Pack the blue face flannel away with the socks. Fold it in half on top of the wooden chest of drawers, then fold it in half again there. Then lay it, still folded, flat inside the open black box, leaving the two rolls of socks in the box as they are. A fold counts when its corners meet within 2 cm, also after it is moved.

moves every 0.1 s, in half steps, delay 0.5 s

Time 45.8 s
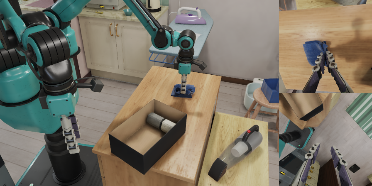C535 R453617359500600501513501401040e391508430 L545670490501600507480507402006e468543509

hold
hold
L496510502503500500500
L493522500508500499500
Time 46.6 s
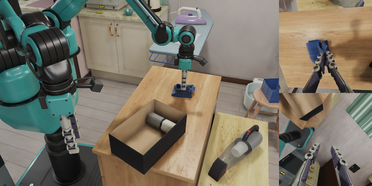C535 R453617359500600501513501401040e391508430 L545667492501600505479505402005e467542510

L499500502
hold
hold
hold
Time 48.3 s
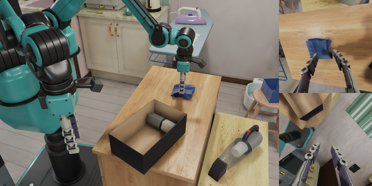C535 R453617359500600501513501401040e391508430 L542663488503598518480518404052e464540505

L508504496500512500496
L520510493498526499490
L538520487498542499500
L548526484498552499500
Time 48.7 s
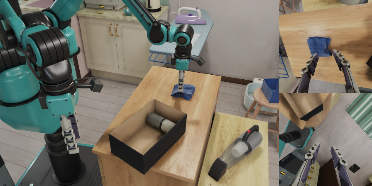C535 R453617359500600501513501401040e391508430 L541661487504598519480519404052e462538505

L542534485498548499500
L530538490498536499500
L516542495498520499500
L506542499500510500497
L502542501
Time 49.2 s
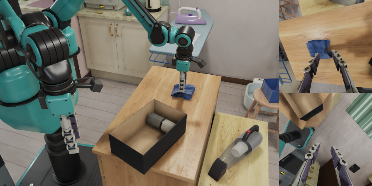C535 R453617359501600501513501401040e391508430 L544662486506598518469519407042e464540505

L499538502
L499524502
hold
hold
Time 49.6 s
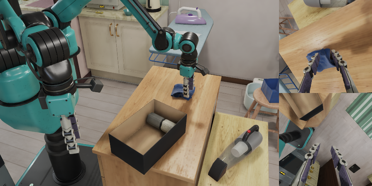C535 R453617359501600501513501401040e391508430 L550669484510598515448518416042e468546503

hold
hold
L499502502497500500500
hold
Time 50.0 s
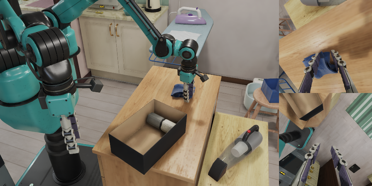C535 R453617359501600501513501401040e391508430 L550675484510598516447519417039e470550502

hold
hold
L501502506501500498491
L504500508502500497480
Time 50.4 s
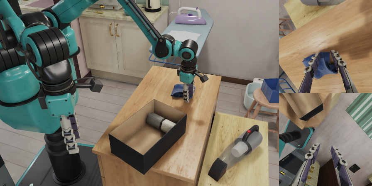C535 R453617359501600501513501401040e391508430 L550676484510598516447519417039e470550502

L506500512
L506500512501500498490
L506502512499498502490
L508502516496498502490
L509500517492500504490
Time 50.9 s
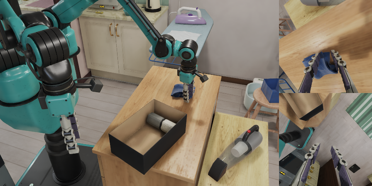C535 R453617359501600501513501401040e391508430 L550676484511598516447519418040e470550502

L509500517492500504492
L506502515492500504494
L503502510496500502494
L501502506
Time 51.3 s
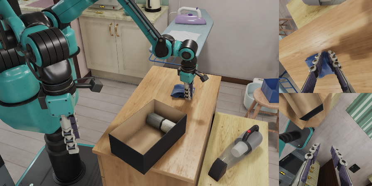C535 R453617359501600501513501401040e391508430 L551675485512598517447521418020e470550503

hold
hold
L500502503500500500490
hold
